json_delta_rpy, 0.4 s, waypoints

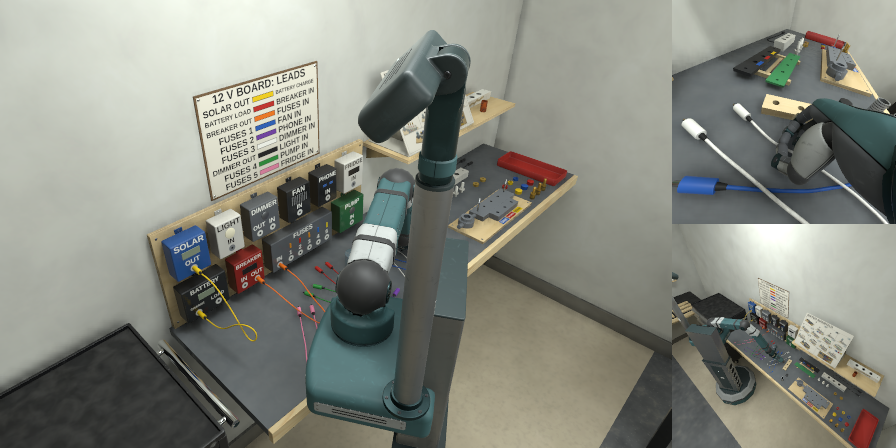R 59 -685 836, 39 -23 -89, -58 -81 -5, 0, tips 18 38 106, 20 51 108, 6 43 72. Base. Camera -70 752 1951, 20 -80 -57, -97 -24 0

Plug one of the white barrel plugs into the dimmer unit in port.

{"arm": {"position": {"x": -18.6, "y": 24.9, "z": 0.5}, "rotation": {"roll": 0.1, "pitch": 0.0, "yaw": 0.0}, "thumb": {"thumb_x": 0.1, "thumb_y": 8.7, "thumb_z": -3.7}, "index": {"index_x": 0.8, "index_y": -6.5, "index_z": -3.2}, "middle": {"middle_x": 0.0, "middle_y": 0.0, "middle_z": -3.8}}, "base": {"forward": -0.1, "left": 0.0, "turn_left": -0.1}}
